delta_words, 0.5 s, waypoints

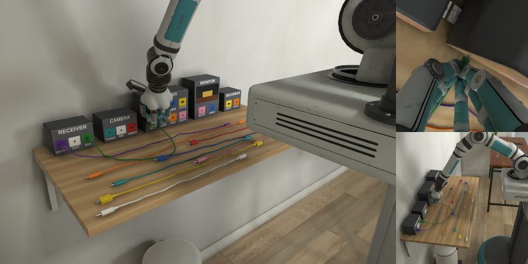R -147 363 998, -15 89 43, 95 0 32, 8, tips 0 -11 148, 3 0 148, 2 10 151, -10 12 149, -13 -4 148. Base. Camera 1336, 0 38 93, 100 -1 0

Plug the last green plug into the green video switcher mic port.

R left 2 up 1 away 4 tipaway 0 close 8t500505497i501503499m491488494r504491495l508503496
